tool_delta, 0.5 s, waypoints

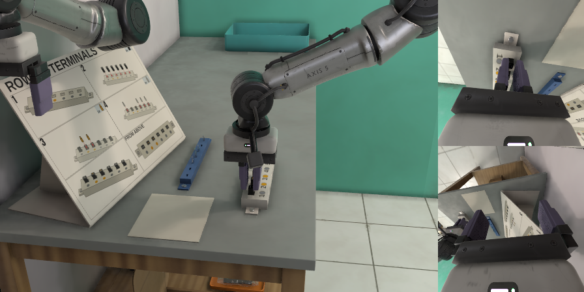R -321 254 714, 0 100 0, -99 0 17, 94. L 50 469 845, 0 100 1, -98 0 17, 12. Camera 519, -1 42 91, 100 2 0

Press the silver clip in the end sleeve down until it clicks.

R500500500 L500510508
